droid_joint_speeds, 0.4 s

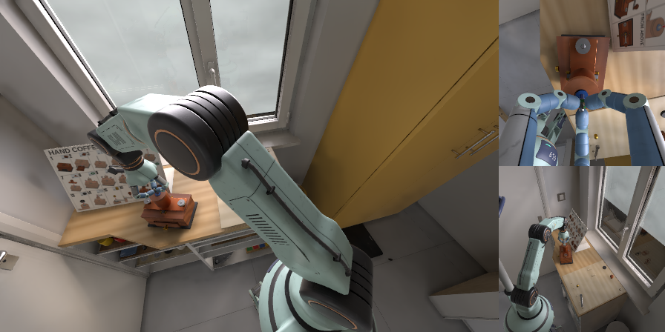R joints -33 38 77 -2 63 95, 494 317 204, -2 0 -100, 48 -88 -1, 10, tips 0 -12 132, 11 7 132, -12 7 132. Torso joints 314. Base. Camera 37 173 733, 57 -31 -76, -48 -88 0

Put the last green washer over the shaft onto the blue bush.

[0.00, 0.05, 0.04, 0.00, -0.08, 0.00, 1.00, 0.000, 0.000, 0.000, 0.000, 0.000, 0.000, 0.000, 0.000, 0.000, 0.000, 0.000, 0.000, 0.000]
